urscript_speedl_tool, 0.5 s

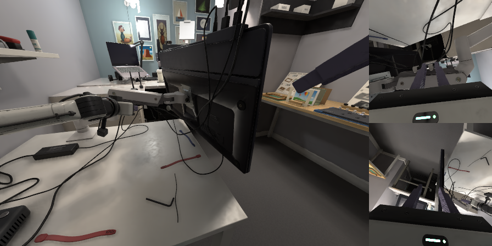R 251 29 247, -12 66 74, -93 18 -31, 56. L -256 195 570, 1 32 95, -100 -8 3, 28. Base. Head 7 26. Camera 401, 0 44 90, 100 0 0

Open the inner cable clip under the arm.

speedl(in_tool([0.000, 0.000, 0.000, 0.00, 0.00, 0.00]), a=5) # right
rq_move(144) # right
speedl(in_tool([-0.008, 0.002, 0.023, 0.00, 0.01, 0.00]), a=5) # left
rq_move(199) # left
set_base([0.000, 0.000, 0.000])
set_head([0.00, 0.00])
